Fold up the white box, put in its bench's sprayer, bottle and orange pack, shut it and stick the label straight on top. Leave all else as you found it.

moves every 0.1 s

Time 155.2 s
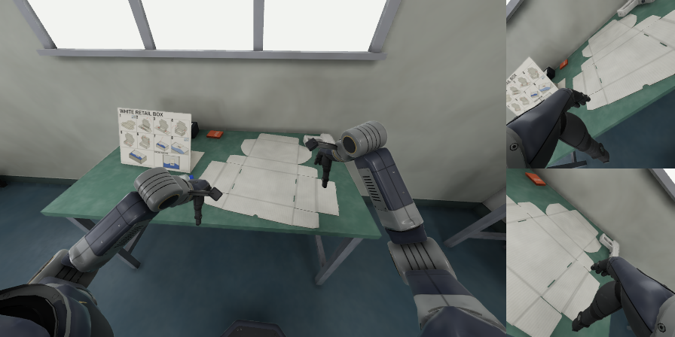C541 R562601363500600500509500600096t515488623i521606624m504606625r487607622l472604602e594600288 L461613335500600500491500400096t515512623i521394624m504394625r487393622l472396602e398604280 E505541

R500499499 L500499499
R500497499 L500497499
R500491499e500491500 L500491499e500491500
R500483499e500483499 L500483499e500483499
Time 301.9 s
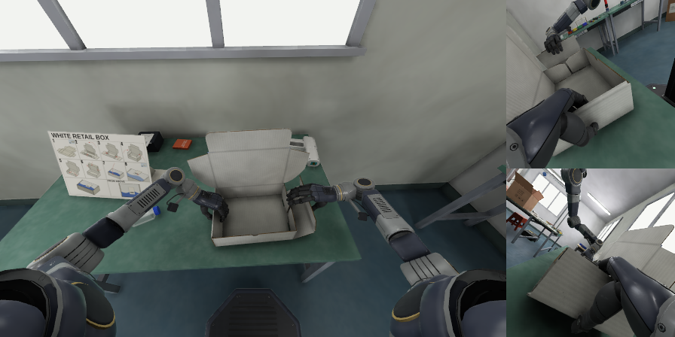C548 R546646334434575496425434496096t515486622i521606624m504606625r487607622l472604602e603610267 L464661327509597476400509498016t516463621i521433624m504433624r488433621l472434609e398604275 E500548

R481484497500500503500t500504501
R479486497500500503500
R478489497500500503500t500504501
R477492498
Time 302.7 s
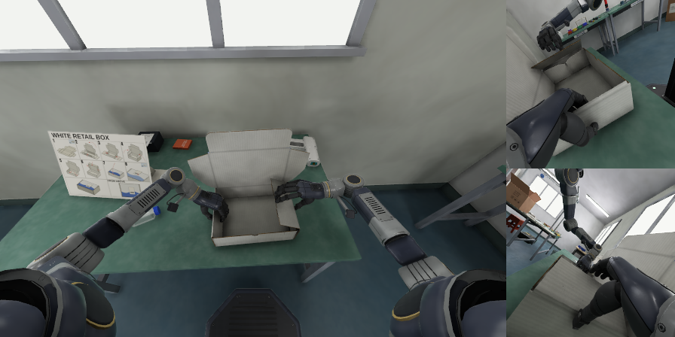C548 R533640333433574497426433496089t515491624i521594626m504596625r488596622l472596606e602612266 L464661327509597476400509498016t516463621i521433624m504433623r488433621l472434609e398604275 E500548

R500504499500500497500t500509502i500502501m500503500
R500504499500500497500
R500505499500500497500t500509501i500499500m500498500r500498500l500499500
R500504499500500497500
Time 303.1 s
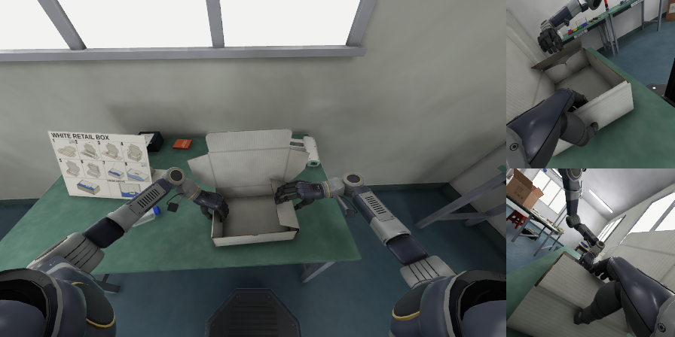C548 R534641333437577497423437496084t515498625i521596626m504598626r488595622l472596607e602611266 L464661327509597476400509498015t516463621i521433624m504433623r488433621l472434609e398604275 E500548

R500504499500500497500
R501504499501500498500i500499500m500499500r500499500l500499501
R501504499501500498500t500503500m500499500r500499500
Rt500503500i500498500
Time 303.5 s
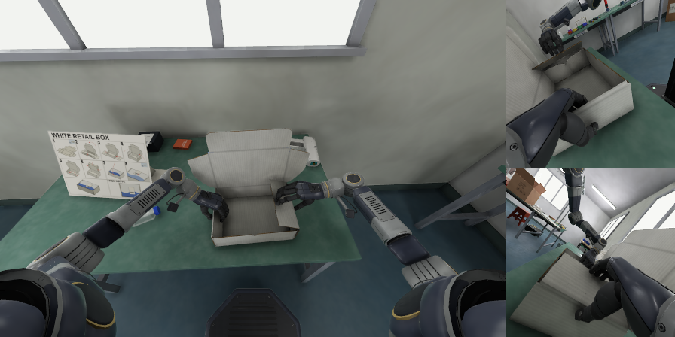C548 R534643333440580497420440496079t515502626i521595626m504596626r488593622l472594607e603611266 L464661327509597476400509498015t516463621i521433624m504433623r488433621l472434609e398604275 E500548

Rm500498500r500499500
Rt500502500i500498500r500498500l500499501
Rt500503500i500498500m500498500l500498501
R499503499500500498500i500498500m500498500r500498500
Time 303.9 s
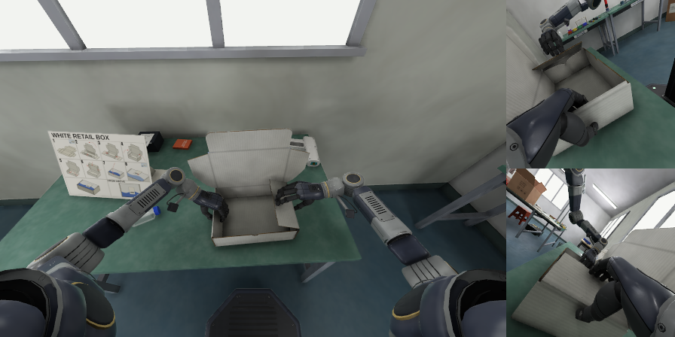C548 R535643333441580497420440496075t515504625i521593626m504595625r488591622l473592608e603611266 L464661327509597476400509498015t516463621i521433624m504433623r488433621l472434609e398604275 E500548

R497507499500500492500t500503500i500497500r500498500
R496509499500500487500t500503500m500498500r500498500l500498501
R495511499501499486500i500497500m500498500r500498500e507489508
R496511499501499487500t500503500i500497500m500497500r500497500l500497501
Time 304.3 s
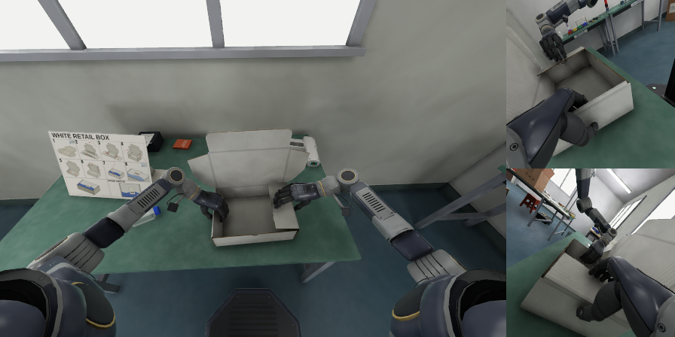C548 R534647333456590498410456495070t515506625i521591626m504593625r488589622l473590609e605608268 L464661327509597476400509498015t516463621i521433624m504433623r488433621l472434609e398604275 E500548

R498510499501500490500i500497500m500497500 Lt499479492i499519494m500509498r501503499l500502500
R499510499501500492500i500497500m500497500r500498500l500498500
R500510499500500492500t501503500i500496500m500497500r500498500l500498500
R500509500499500492500t501503500m500497500r500498500l500498500 Ll500502500
